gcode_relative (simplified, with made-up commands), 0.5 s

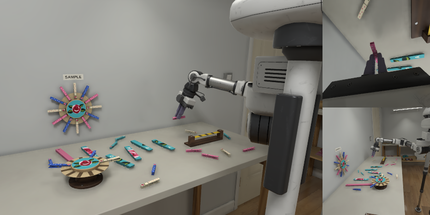R 835 -157 116, 31 23 -92, -94 20 -27, 9. Base. Camera -75 560 398, 81 -54 -20, -55 -83 2

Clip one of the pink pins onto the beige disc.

G91 G1 X0.0 Y0.0 Z0.0 A0.0 B0.0 C0.0 S0.0
M100 (base) -11.5 18.8 0.0
